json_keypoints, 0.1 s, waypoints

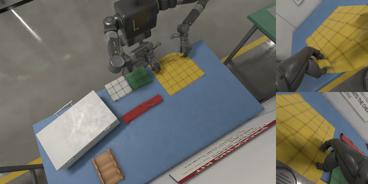R 346 -29 866, -4 0 -100, 100 8 -4, 46, tips 15 16 124, 24 78 126, 6 77 125, -10 40 66, -22 39 60. L 344 244 866, -5 0 -100, -99 10 5, 23, tips 15 -27 124, 24 -66 125, 6 -65 125, -10 -40 65, -22 -39 59. Base. Camera 915 -423 2019, -36 13 -92, 48 88 -6
{"right": {"points": [351.1, -28.8, 986.1, 313.4, -32.2, 867.5, 379.4, -26.6, 864.9], "thumb": [15.1, 16.2, 124.2], "index": [23.5, 77.8, 125.5], "middle": [5.8, 77.0, 124.9], "ring": [-9.9, 40.1, 65.8], "little": [-21.6, 39.1, 59.6]}, "left": {"points": [349.9, 244.1, 985.7, 322.8, 246.5, 866.8, 365.8, 242.1, 864.8], "thumb": [15.2, -27.2, 123.9], "index": [23.8, -65.7, 125.2], "middle": [6.0, -65.1, 125.0], "ring": [-9.8, -40.0, 64.9], "little": [-21.6, -39.5, 58.7]}, "base": [0.0, 0.0, 0.000]}

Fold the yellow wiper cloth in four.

{"right": {"points": [360.6, -36.1, 981.0, 321.1, -39.9, 863.0, 386.9, -34.7, 859.3], "thumb": [14.6, 16.3, 124.9], "index": [24.2, 77.3, 125.0], "middle": [6.1, 78.0, 125.5], "ring": [-9.9, 40.1, 66.2], "little": [-21.0, 39.1, 59.4]}, "left": {"points": [353.9, 238.5, 985.6, 326.4, 241.1, 866.8, 368.9, 236.7, 864.6], "thumb": [15.3, -27.2, 123.9], "index": [23.4, -66.4, 125.2], "middle": [6.0, -65.9, 124.6], "ring": [-9.9, -40.9, 63.6], "little": [-21.4, -39.5, 58.8]}, "base": [-3.7, 3.8, -0.001]}
